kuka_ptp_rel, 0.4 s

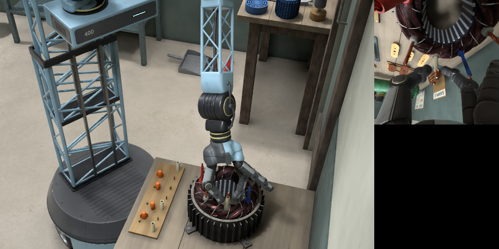R joints -27 61 -33 100 -88 -13 42, 845 -8 1005, 43 -16 -89, 43 90 4, 21, tips 0 -24 176, 30 122 159, 0 21 179, -30 122 159. Torso joints 759. Base. Camera 1484 -677 2140, -57 46 -68, 62 78 1

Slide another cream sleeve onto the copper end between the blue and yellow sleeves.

PTP_REL {A1 0.06, A2 -6.19, A3 -1.09, A4 5.18, A5 0.88, A6 -1.72, A7 -7.71}
GRIP(21.3)
SET_index({index_x 0.0, index_y 1.4, index_z -2.0})
SET_ring({ring_x 0.0, ring_y 1.1, ring_z -1.1})
